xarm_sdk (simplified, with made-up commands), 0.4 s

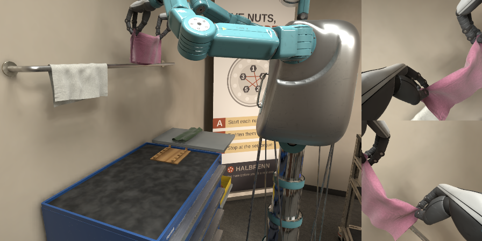R 596 77 1548, 45 6 -89, 88 10 45, 0, tips 16 42 123, 21 53 126, 3 47 124. L 586 274 1548, 40 -1 -92, -92 2 -40, 0, tips 17 -42 122, 26 -53 124, 4 -50 123. Base. Camera -19 1056 1439, 45 -86 -24, -89 -46 -1
right.set_servo_cartesian([595.6, 77.5, 1547.9, 153.0, -0.2, 96.9])
right.set_gripper_position(0)
right.move_thumb(16.4, 41.7, 123.2)
right.move_index(21.2, 53.2, 126.3)
right.move_middle(2.8, 47.1, 123.6)
left.set_servo_cartesian([585.6, 274.0, 1548.2, -156.6, -0.1, -91.4])
left.set_gripper_position(0)
left.move_thumb(16.9, -42.4, 122.4)
left.move_index(25.8, -52.8, 124.4)
left.move_middle(3.9, -50.2, 122.9)
base.move(0.0, 0.0, 0.0)

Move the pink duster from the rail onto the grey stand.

right.set_servo_cartesian([572.5, 75.8, 1547.3, 154.7, -0.3, 96.4])
right.move_thumb(18.8, 65.3, 112.1)
right.move_index(19.5, 32.8, 117.0)
right.move_middle(4.4, 41.1, 120.0)
left.set_servo_cartesian([563.2, 272.9, 1546.7, -155.2, 0.1, -91.4])
left.set_gripper_position(4)
left.move_thumb(18.7, -63.1, 112.4)
left.move_index(20.1, -38.0, 117.4)
left.move_middle(4.3, -46.1, 120.9)
base.move(0.0, -0.1, 0.0)
